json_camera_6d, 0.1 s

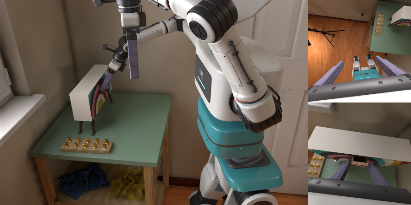R -250 -90 1544, -46 73 51, 17 -49 85, 70. L -64 -114 924, 4 87 50, -11 -49 87, 128. Base. Camera 1630, -4 -87 -49
{"right": {"position": [-0.250, -0.090, 1.544], "rotation": [-0.870, -0.481, -0.103, 0.170, -0.491, 0.855], "gripper": 0.070}, "left": {"position": [-0.064, -0.114, 0.924], "rotation": [-0.994, 0.084, -0.075, -0.106, -0.490, 0.865], "gripper": 0.128}, "base": [0.000, 0.000, 0.000]}

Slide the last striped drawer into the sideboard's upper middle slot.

{"right": {"position": [-0.225, -0.085, 1.533], "rotation": [-0.871, -0.479, -0.105, 0.166, -0.490, 0.856], "gripper": 0.070}, "left": {"position": [-0.063, -0.115, 0.924], "rotation": [-0.994, 0.083, -0.075, -0.106, -0.490, 0.865], "gripper": 0.128}, "base": [0.000, 0.000, 0.000]}
